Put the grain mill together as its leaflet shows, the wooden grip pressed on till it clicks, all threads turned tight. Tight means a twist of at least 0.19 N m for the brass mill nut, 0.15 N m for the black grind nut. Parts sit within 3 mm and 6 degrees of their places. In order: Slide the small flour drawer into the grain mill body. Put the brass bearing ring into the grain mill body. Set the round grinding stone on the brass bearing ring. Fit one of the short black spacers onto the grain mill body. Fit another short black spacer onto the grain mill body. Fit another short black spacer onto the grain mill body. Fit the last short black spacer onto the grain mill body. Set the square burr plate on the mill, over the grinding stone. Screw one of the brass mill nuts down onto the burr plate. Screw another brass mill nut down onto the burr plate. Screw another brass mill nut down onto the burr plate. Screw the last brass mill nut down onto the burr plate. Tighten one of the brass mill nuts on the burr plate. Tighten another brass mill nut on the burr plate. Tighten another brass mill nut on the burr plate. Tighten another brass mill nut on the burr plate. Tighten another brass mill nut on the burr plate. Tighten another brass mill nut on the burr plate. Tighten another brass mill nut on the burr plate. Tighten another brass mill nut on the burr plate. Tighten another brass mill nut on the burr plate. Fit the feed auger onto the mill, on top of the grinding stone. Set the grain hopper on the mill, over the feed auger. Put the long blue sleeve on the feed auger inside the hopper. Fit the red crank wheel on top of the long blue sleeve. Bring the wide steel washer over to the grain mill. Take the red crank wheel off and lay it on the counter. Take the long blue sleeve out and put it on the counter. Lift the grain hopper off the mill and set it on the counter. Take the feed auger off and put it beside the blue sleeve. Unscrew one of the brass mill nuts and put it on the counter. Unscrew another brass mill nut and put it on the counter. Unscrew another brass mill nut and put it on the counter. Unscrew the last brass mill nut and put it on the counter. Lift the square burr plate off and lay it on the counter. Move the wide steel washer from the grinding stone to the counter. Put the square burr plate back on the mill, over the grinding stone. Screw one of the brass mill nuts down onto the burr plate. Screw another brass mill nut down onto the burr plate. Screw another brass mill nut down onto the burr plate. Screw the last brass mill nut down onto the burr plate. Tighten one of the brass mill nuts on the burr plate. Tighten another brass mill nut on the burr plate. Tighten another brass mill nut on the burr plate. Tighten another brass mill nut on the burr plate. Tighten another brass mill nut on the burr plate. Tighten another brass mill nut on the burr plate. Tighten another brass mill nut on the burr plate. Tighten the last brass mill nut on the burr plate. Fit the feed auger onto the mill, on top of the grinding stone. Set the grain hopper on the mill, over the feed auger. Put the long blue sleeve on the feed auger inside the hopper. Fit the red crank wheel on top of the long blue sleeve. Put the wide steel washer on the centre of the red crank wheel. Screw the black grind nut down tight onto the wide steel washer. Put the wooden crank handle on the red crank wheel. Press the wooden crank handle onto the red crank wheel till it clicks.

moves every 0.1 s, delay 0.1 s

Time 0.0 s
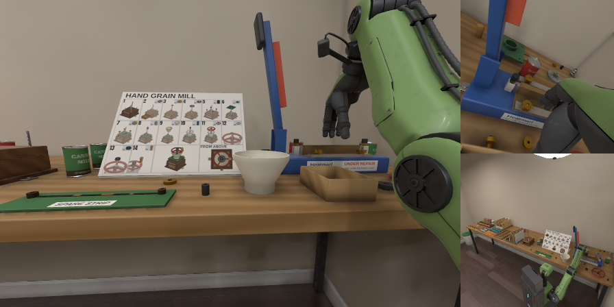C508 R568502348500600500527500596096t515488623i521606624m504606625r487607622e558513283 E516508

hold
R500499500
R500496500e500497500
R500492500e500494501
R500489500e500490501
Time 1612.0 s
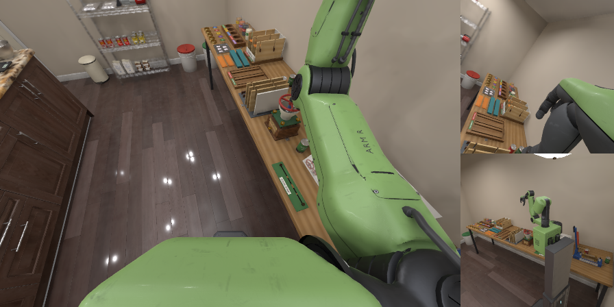C558 R548516384502591542504458591030t515515625i515578625m507543574r490540566e549552323 E500558

B438501486
B444501487
B450501489
B458500491
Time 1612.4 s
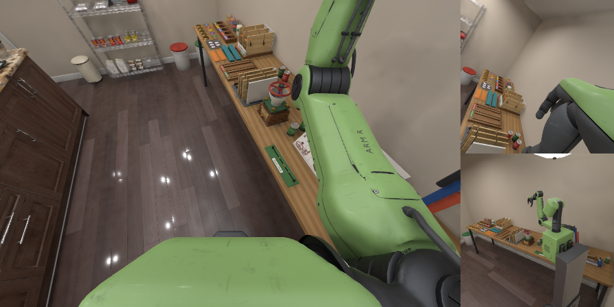C558 R548515384502591542504457590030t515515625i515578625m507543574r490540566e550552321 E500558

B467500493
B476500494
B485500496
B494500498
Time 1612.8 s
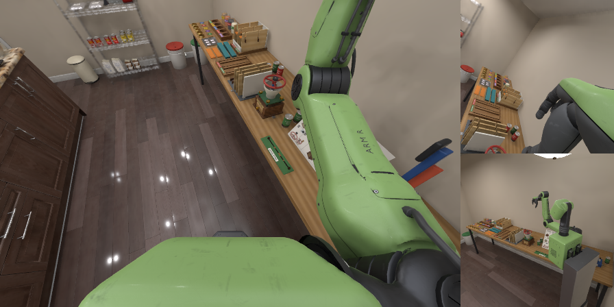C558 R548515384502590543504457590030t515515625i515578625m507543574r490540566e549552324 E500558

B500500494
B501500487
B501500478
R502499498 B500500470
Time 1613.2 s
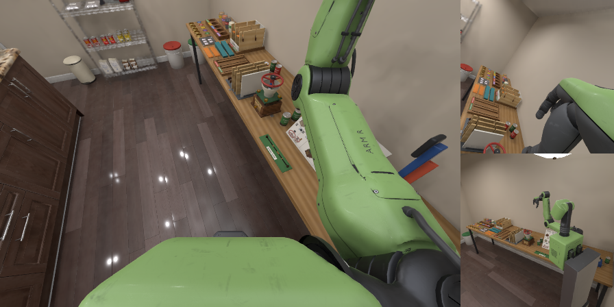C558 R548516384502591542504458591030t515515625i515578625m507543574r490540566e550552322 E500558

B500500462
B499500454
B500500448
R500501500 B500500441
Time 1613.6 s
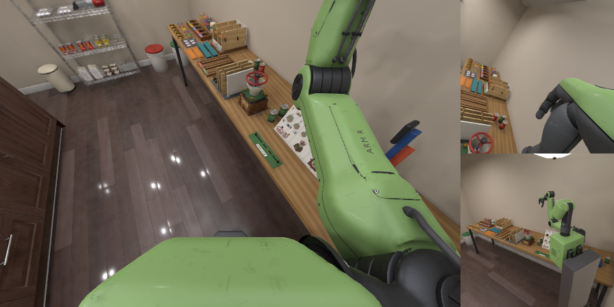C558 R549515384502591542504458591030t515515625i515578625m507543574r490540566e550552323 E500558

B500500436
B500500430
B500500426
R501499499 B500500422
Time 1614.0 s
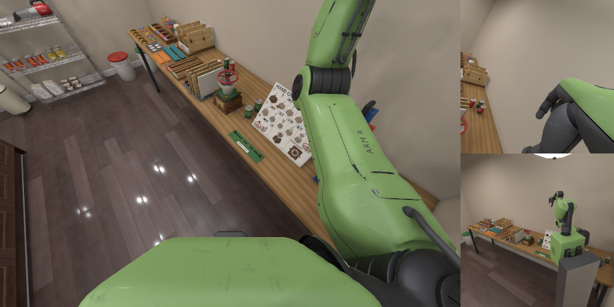C558 R549516384502591542504458591030t515515625i515578625m507543574r490540566e550552322 E500558

B500500419
B500500416
B500500414
B500500414
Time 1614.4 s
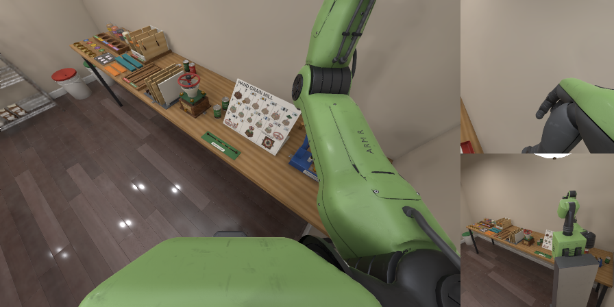C558 R549516384502591542504458591030t515515625i515578625m507543574r490540566e550552322 E500558

B500500414
B500500415
R500500499 B500500417
B500500419
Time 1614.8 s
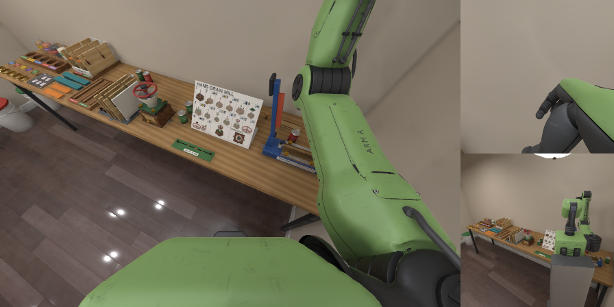C558 R549516384502591542504458591030t515515625i515578625m507543574r490540566e550552322 E500558

B500500422
B500500427
B500500432
B500500438
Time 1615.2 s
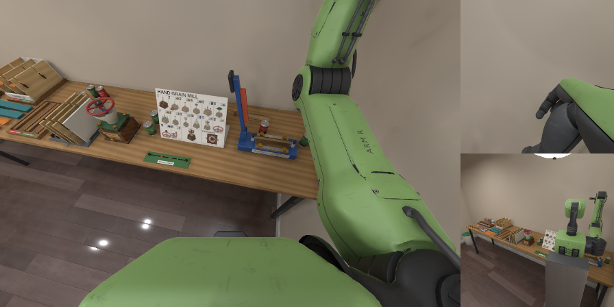C558 R549516384502591542504458591030t515515625i515578625m507543574r490540566e552552321 E500558

R499499500 B500500444
B500500451
R499500500 B500500457
R499500500 B500500465
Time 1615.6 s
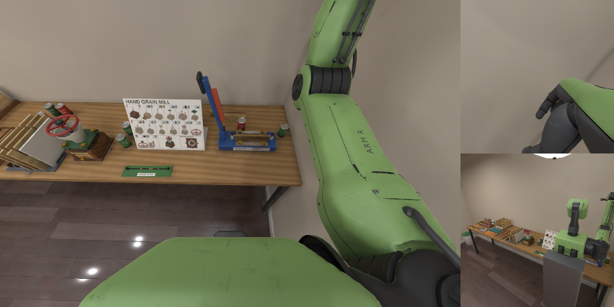C558 R549516384502591542504458591030t515515625i515578625m507543574r490540566e550552323 E500558

B500500473
R499500501 B500500481
R498500501 B500500490
hold
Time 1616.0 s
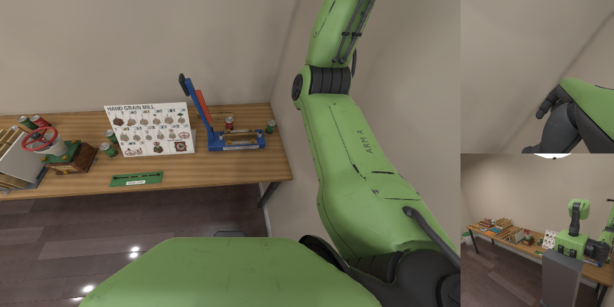C558 R548516384502591542504458591030t515515625i515578625m507543574r490540566e549552323 E500558

hold
hold
R500500500
hold
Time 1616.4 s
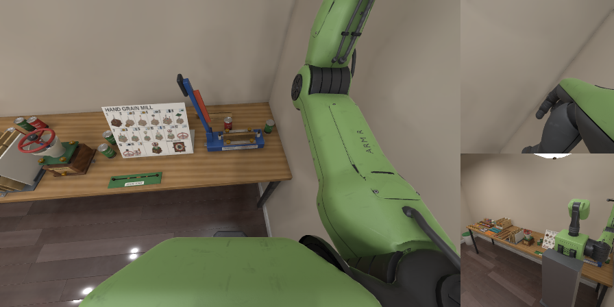C558 R548516384502591542504458591030t515515625i515578625m507543574r490540566e550552323 E500558

hold
B502500501
B510500505
B523500512
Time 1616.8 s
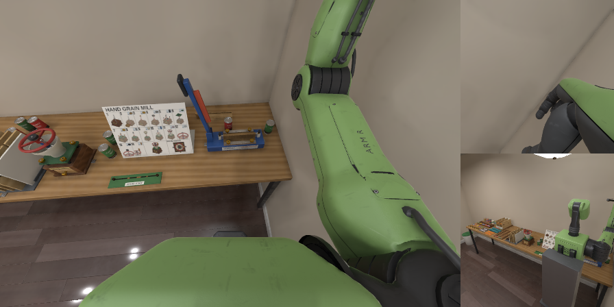C558 R548516384502591542504458590030t515515625i515578625m507543574r490540566e550552323 E500558

B536501520
B547501526
R498504509 B555501530
B562502532
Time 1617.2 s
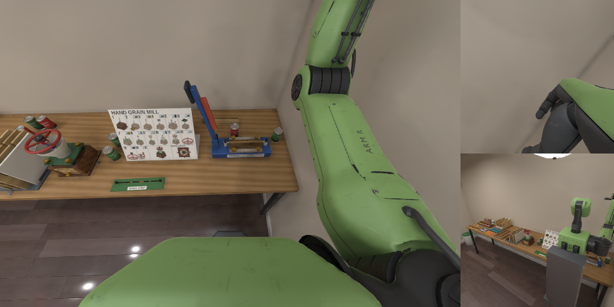C558 R548516384502591542504458590030t515515625i515578625m507543574r490540566e550552320 E500558

B565502536
R498499499 B566502536
B564502534
B560502532
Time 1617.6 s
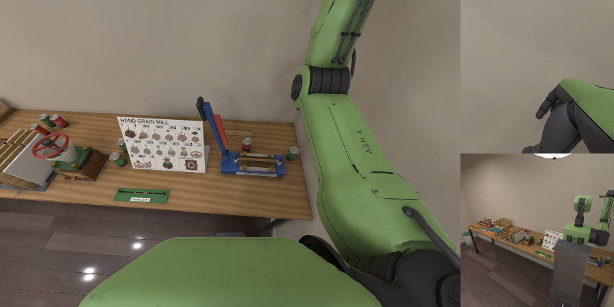C558 R548516384502591542504458591030t515515625i515578625m507543574r490540566e551552319 E500558

B552502528
B543501523
R500497495 B532501516
R501497494 B519501509
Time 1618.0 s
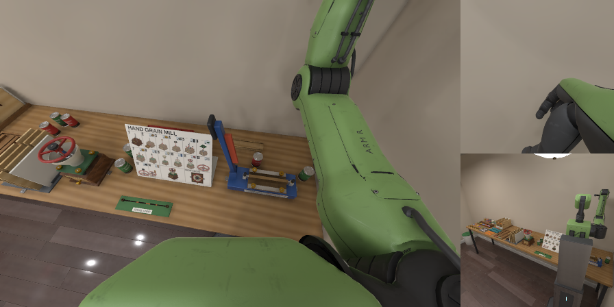C558 R548516384502591542503458591030t515515625i515578625m507543574r490540566e550552319 E500558

B507500505
B500500505
B499500513
B500500522
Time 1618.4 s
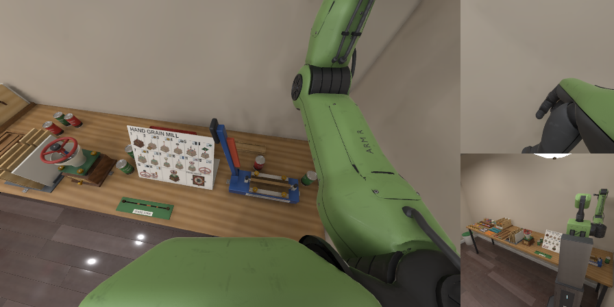C558 R548516384502591542504458591030t515515625i515578625m507543574r490540566e550552323 E500558

R497501503 B500500531
B500500539
B500500546
R499499498 B500500552
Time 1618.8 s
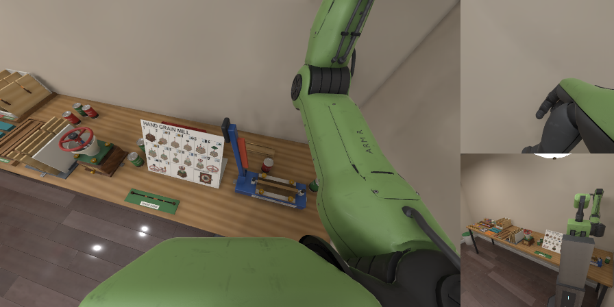C558 R548516384502591542504458591030t515515625i515578625m507543574r490540566e551552321 E500558

B500500558
B500500565
R498500501500500500500 B500500570
B500500574
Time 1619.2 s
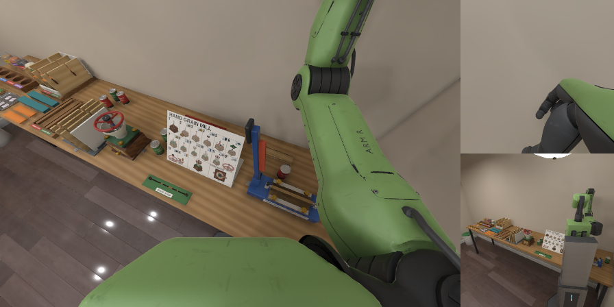C558 R548516384502591542503458591030t515515625i515578625m507543574r490540566e549552323 E500558

B500500578
B500500582
B500500584
B500500585
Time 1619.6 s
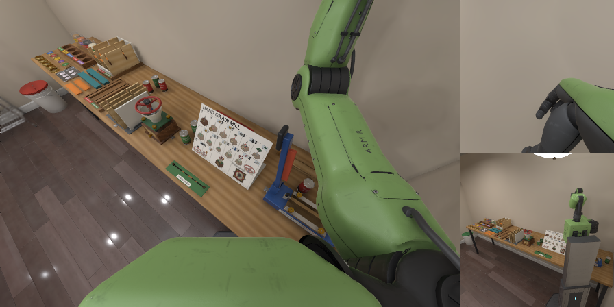C558 R548516384502591542503458591030t515515625i515578625m507543574r490540566e552552321 E500558

B500500586
B500500586
R499500500 B500500585
B500500584
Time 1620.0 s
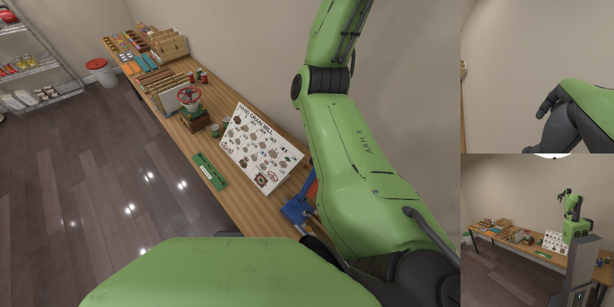C558 R548516384502591542503458591030t515515625i515578625m507543574r490540566e549552322 E500558

B500500581
B500500577
B500500573
B500500568
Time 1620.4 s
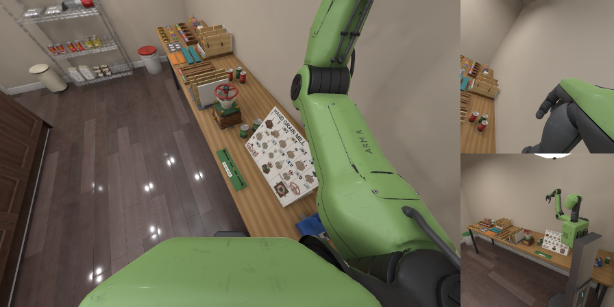C558 R548516384502591542503458591030t515515625i515578625m507543574r490540566e552552321 E500558

B500500563
R500499499 B500500556
R501499499 B500500550
B500500542
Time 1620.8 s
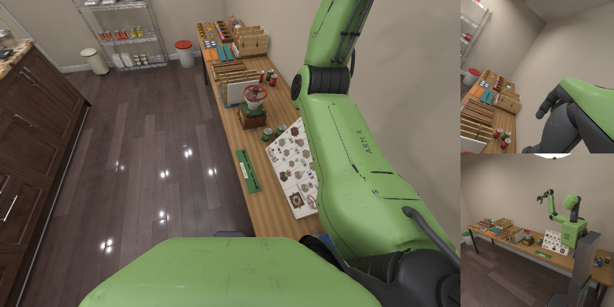C558 R548516384502591542503458591030t515515625i515578625m507543574r490540566e551552322 E500558

B500500535
B500500527
R501500499 B500500519
B500500510
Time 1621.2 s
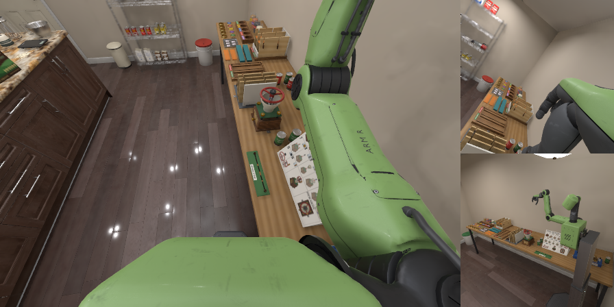C558 R548516384502591542504458591030t515515625i515578625m507543574r490540566e550552322 E500558

hold
R501500500
hold
R500500500
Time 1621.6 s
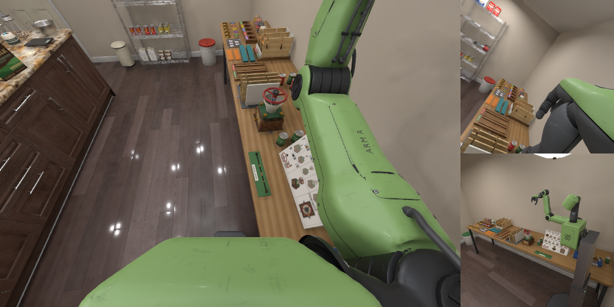C558 R548516384502591542504458591030t515515625i515578625m507543574r490540566e549552323 E500558

hold
hold
R518499497502505502500
R536498493503511504500
R550497489505514505500
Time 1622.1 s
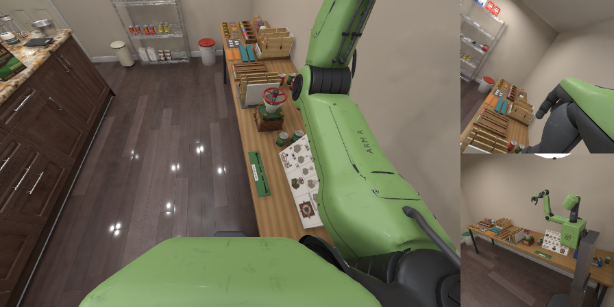C558 R551515384503590543506457590030t515515625i515578625m507543574r490540566e552552322 E500558

R555498487505515506500
R555499485505516505500
R553499484505516505500
R552499482506516504500
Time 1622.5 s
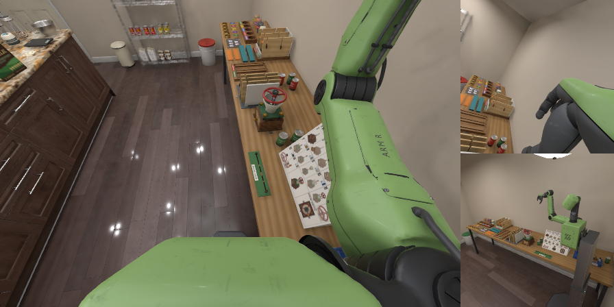C558 R572515379505587548529452583030t515515625i515578625m507543574r490540566e565555320 E500558

R552500480506516504500
R552500478506516503500
R552500476505516503500
R551500474505516502500
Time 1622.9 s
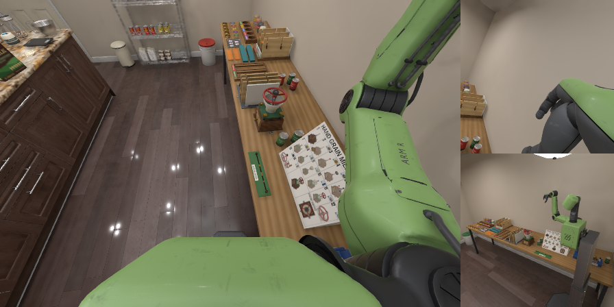C558 R594514372512583554550448569030t515515625i515578625m507543574r490540566e580558315 E500558

R549499473506516502500
R548500472506516501500
R547500471506516500500
R547499470506516499500
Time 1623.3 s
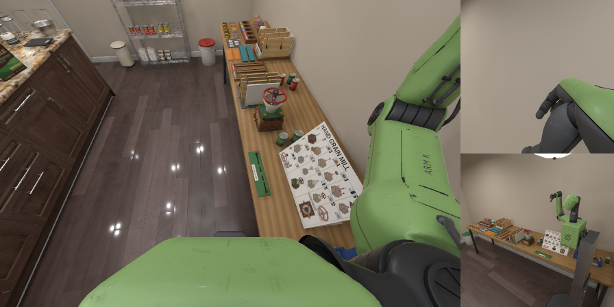C558 R615513361522579557566445551030t515515625i515578625m507543574r490540566e595560306 E500558

R546498469506516499500
R545498468505516499500
R544498467505516498500
R543497466504516497500
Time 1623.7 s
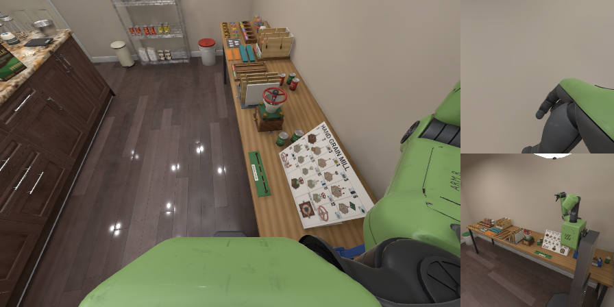C558 R635513348536574557575441530030t515515625i515578625m507543574r490540566e608562294 E500558

R542497467504515496500
R540500468502515493500
R538504472499514491500
R531510483496511490500
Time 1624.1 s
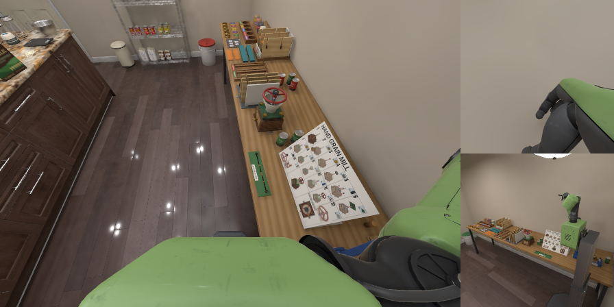C558 R654512335553568551575435510030t515515625i515578625m507543574r490540566e620562278 E500558

R523517495494507490500
R515524506491504490500
R510530513490501492500
R507536519490498494500
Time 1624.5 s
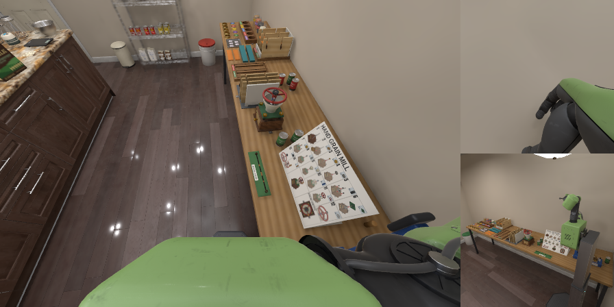C558 R666518331568563538566425507030t515515625i515578625m507543574r490540566e627562262 E500558

R506541522490496495500
R504546523491495496500
R503550523491494497500
R501551522491492498500
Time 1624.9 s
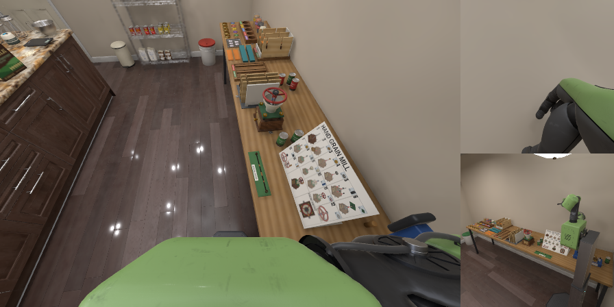C558 R669535339572562532558421521030t515515625i515578625m507543574r490540566e629563254 E500558

R500552521492491499500
R499553519493491500500
R499554516494490501500
R499554513495490502500
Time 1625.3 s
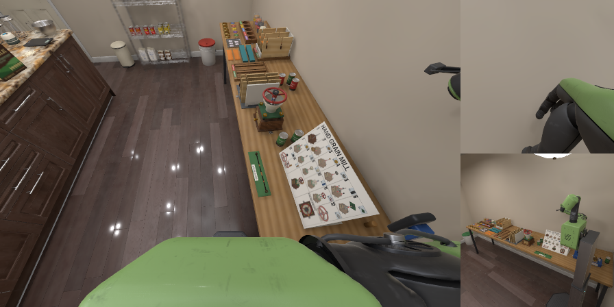C558 R669557347569564533553424537030t515515625i515578625m507543574r490540566e629564249 E500558

R500554510495490504500
R500555507495489505500
R501557503495489506500
R501555499495490507500
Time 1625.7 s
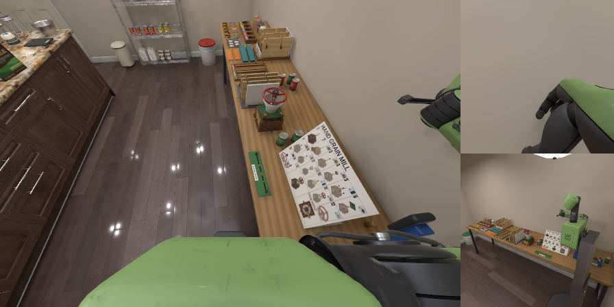C558 R669583352559570539549430552030t515515625i515578625m507543574r490540566e630562245 E500558

R501555496495490509500
R501551492496492509500
R502542491496494508500
R501525493497496505500
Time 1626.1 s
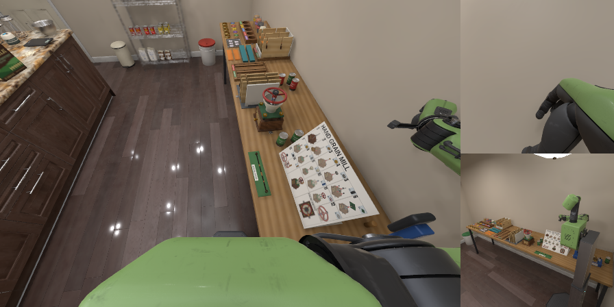C558 R669605350546579540550440562030t515515625i515578625m507543574r490540566e630563243 E500558

hold
hold
hold
hold
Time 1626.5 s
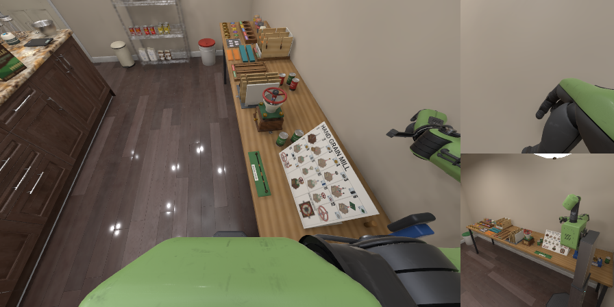C558 R669609349542581540549442565030t515515625i515578625m507543574r490540566e630561243 E500558

R500500500
hold
hold
R499499500
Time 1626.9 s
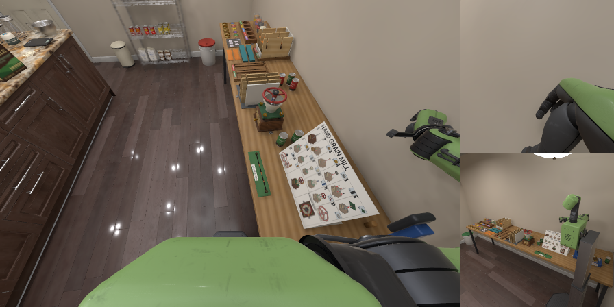C558 R669609348542581540549442565030t515515625i515578625m507543574r490540566e630561243 E500558

hold
hold
R501514495499499504500
R502529489497498507500
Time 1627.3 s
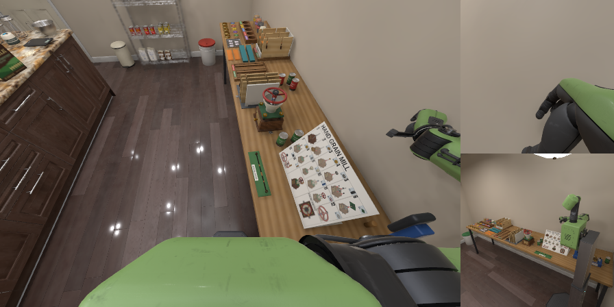C558 R669609348542582540550443565030t515515625i515578625m507543574r490540566e630561243 E500558

R502538483496497509500
R501539481496498510500
R500538478496499510500
R499538476496501510500
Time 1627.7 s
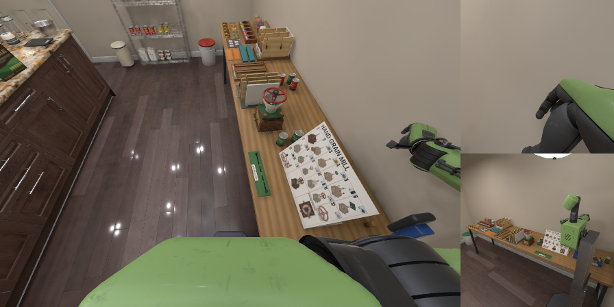C558 R669623342531587537554452569030t515515625i515578625m507543574r490540566e630561241 E500558

R499536474496503510500
R499535472497505511500
R500533470497507511500
R500532469498509510500
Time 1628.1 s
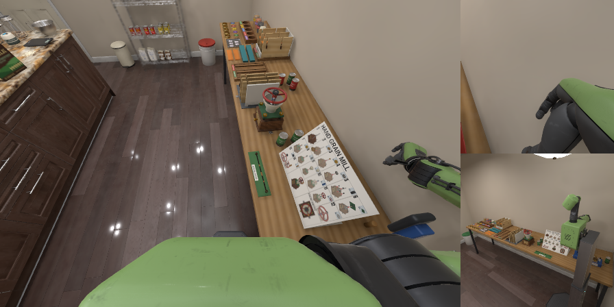C558 R669639331519593532562464569030t515515625i515578625m507543574r490540566e630563239 E500558

R501530468499510510500
R501529467499511510500
R502526466499511510500
R502525466500512509500
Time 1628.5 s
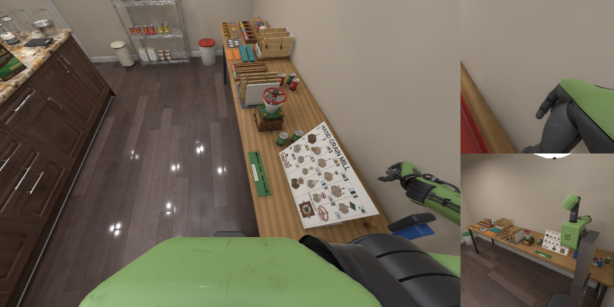C558 R669654316508596528578477558030t515515625i515578625m507543574r490540566e630566234 E500558

R503524464500513508500
R505523462499512508500
R505522460499511507500
R503522460498511505500
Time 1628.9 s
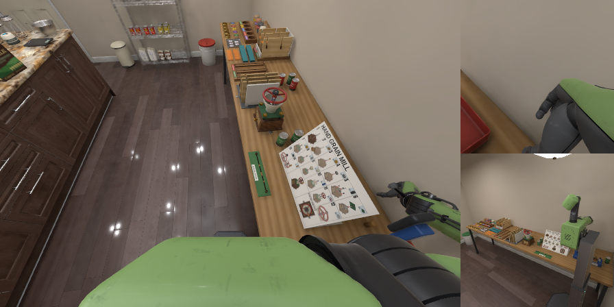C558 R670663303501596527588486545030t515515625i515578625m507543574r490540566e629567231 E500558

R501521460497510504500
R499520460497508504500
R495519462496505504500
R490519464495503503500
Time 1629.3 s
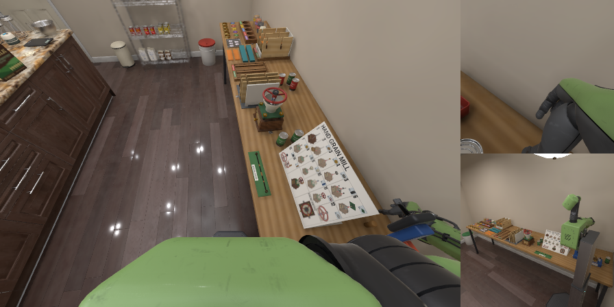C558 R671673284497597523595495532030t515515625i515578625m507543574r490540566e628570224 E500558

R489516469495502503500
R490512475496501502500
R494506486497500501500
hold
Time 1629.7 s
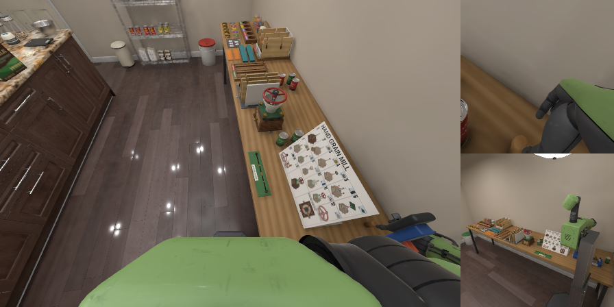C558 R668679273495598518596500530030t515515625i515578625m507543574r490540566e627572220 E500558

hold
hold
hold
hold
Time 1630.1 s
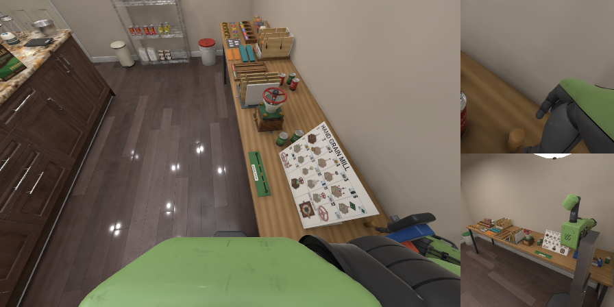C558 R667679271495598516595500530030t515515625i515578625m507543574r490540566e627571220 E500558

R499503503502500500500
R497507506503499501500
R497510506504499501500
R498511506504500500500
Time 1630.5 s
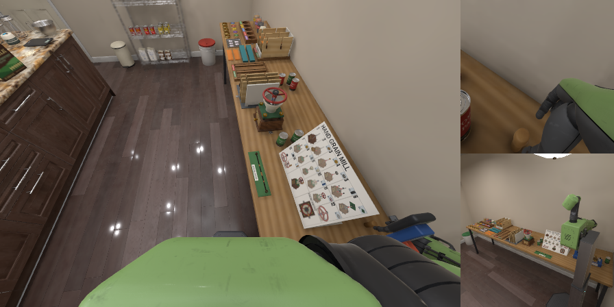C558 R666682273493598520595500531030t515515625i515578625m507543574r490540566e625576217 E500558

R498512505503501499500
R498514504502501499500
R499516503502501499500
R499516502502501500500
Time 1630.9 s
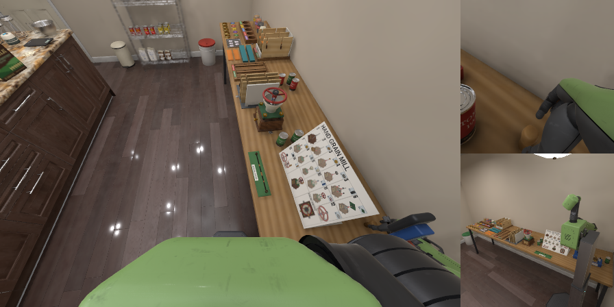C558 R666687275494597523595498530030t515515625i515578625m507543574r490540566e621584215 E500558

R499511501501501500500
R500504500
hold
hold
